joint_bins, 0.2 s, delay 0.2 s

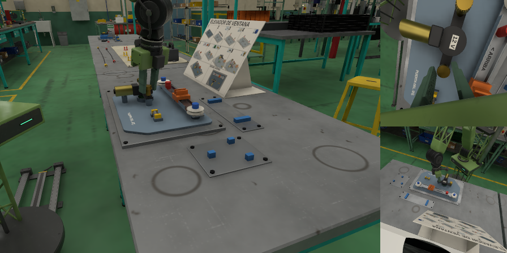R joints -14 28 119 12 43 -149, 647 183 66, -20 10 -98, 44 90 0, 35. Torso joints 561. Base. Camera 950 -549 301, -20 89 -42, 98 22 -1

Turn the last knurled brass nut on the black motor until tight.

125 126 131 116 119 141 85 128 128 128 128
